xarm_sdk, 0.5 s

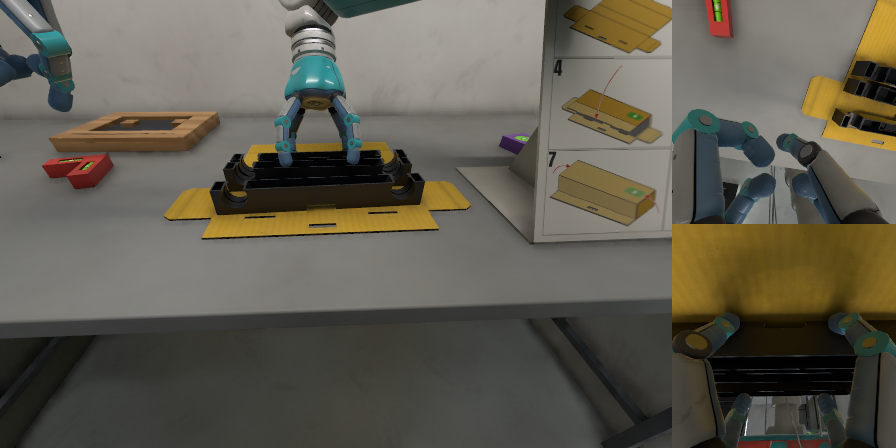R 500 -138 36, -45 12 -88, -80 -49 34, 104, tips 0 -59 123, 59 0 123, 0 59 123, -59 0 123. L 497 115 135, 5 -10 -99, 68 -73 11, 6, tips 0 0 123, 19 0 91, 0 -20 91, -19 0 91. Base. Head -21 36. Camera 159 -31 185, 75 -29 -59, -36 -93 0
right.set_servo_cartesian([500.5, -137.9, 36.0, 159.0, 18.7, -65.4])
right.set_gripper_position(703)
right.move_thumb(0.0, -58.9, 123.3)
right.move_index(59.0, 0.0, 122.9)
right.move_middle(0.0, 58.8, 122.9)
right.move_ring(-58.8, 0.0, 122.9)
left.set_servo_cartesian([497.3, 115.4, 135.0, 173.5, 1.9, 42.9])
left.set_gripper_position(40)
left.move_thumb(0.0, -0.2, 123.5)
left.move_index(19.3, 0.0, 91.3)
left.move_middle(0.0, -19.5, 90.9)
left.move_ring(-19.4, 0.0, 91.0)
base.move(0.0, 0.0, 0.0)
head.move(-21.1, 36.4)

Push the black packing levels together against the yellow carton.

right.set_servo_cartesian([463.0, -126.3, 35.0, 159.0, 18.8, -65.5])
right.set_gripper_position(704)
right.move_index(59.3, 0.0, 123.3)
right.move_middle(0.0, 59.3, 123.3)
right.move_ring(-59.3, 0.0, 123.3)
left.set_servo_cartesian([497.4, 115.2, 134.8, 173.6, 1.9, 42.9])
left.move_index(19.4, 0.0, 91.3)
left.move_middle(0.0, -19.6, 91.4)
left.move_ring(-19.8, 0.0, 90.8)
